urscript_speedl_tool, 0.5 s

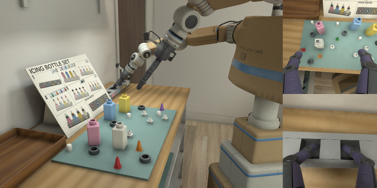R -166 394 1373, -61 78 16, 27 0 96, 58, tips 0 -37 146, 0 37 146. L 11 187 741, -54 84 11, 20 0 98, 126, tips 0 75 146, 0 -74 147. Base. Camera 425, 0 30 95, 100 0 0

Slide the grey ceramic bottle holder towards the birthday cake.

speedl(in_tool([-0.002, 0.001, -0.003, 0.00, 0.00, 0.00]), a=5) # right
rq_move(137) # right
set_thumb([0.000, 0.000, 0.000]) # right
set_index([0.000, 0.000, 0.000]) # right
speedl(in_tool([0.000, 0.000, 0.000, 0.00, 0.00, 0.00]), a=5) # left
rq_move(0) # left
set_thumb([0.000, 0.000, 0.000]) # left
set_index([0.000, 0.000, 0.000]) # left
set_base([0.000, 0.000, 0.000])
